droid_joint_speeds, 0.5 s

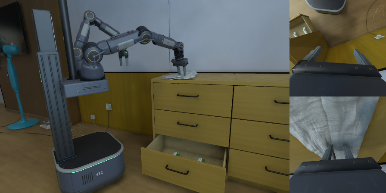R joints 11 68 11 35 -24 57 -21, 748 -277 767, 33 11 -94, -31 95 0, 36. L joints -17 28 -8 101 -19 56 21, 457 170 851, 0 0 -100, 0 100 0, 110. Torso joints 402. Camera -258 -1247 921, 53 81 -24, 83 -56 -5

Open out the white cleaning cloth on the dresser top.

[-0.02, 0.02, -0.02, -0.01, -0.01, 0.03, 0.02, 0.77, 0.00, 0.00, 0.00, 0.00, 0.00, 0.00, 0.00, 0.00, 0.000]
